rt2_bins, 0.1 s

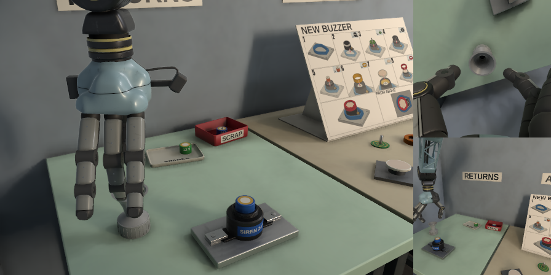R 577 125 117, 0 0 -100, -94 35 0, 79, tips 0 -52 176, 30 122 159, 0 50 178, -30 124 157. Camera 90 199 374, 84 -37 -39, -41 -91 -2

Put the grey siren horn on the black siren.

0 128 127 120 128 128 128 136 128 130 128 128 128 128 128 126 128 128 128 128
